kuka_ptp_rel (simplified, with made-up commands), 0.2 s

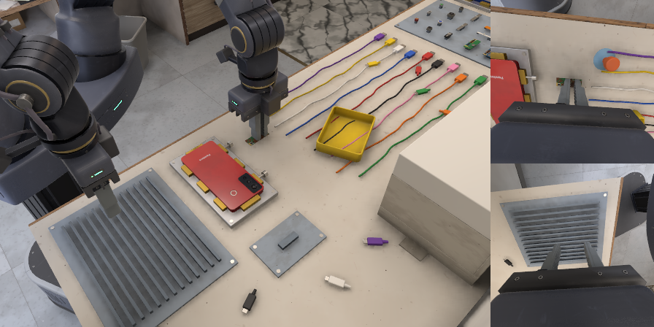R joints 2 16 7 117 -28 52 -39, 381 -218 902, 0 0 -100, -89 47 0, 46. L joints -16 50 -2 88 -24 50 4, 515 84 814, 0 0 -100, 46 89 0, 8. Torso joints 463. Camera 738 -456 1372, -29 60 -75, 92 39 -5

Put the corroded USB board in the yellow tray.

L: PTP_REL {A1 -0.33, A2 -1.73, A3 0.36, A4 -0.55, A5 0.46, A6 2.31, A7 -0.47}
L: GRIP(0.0)
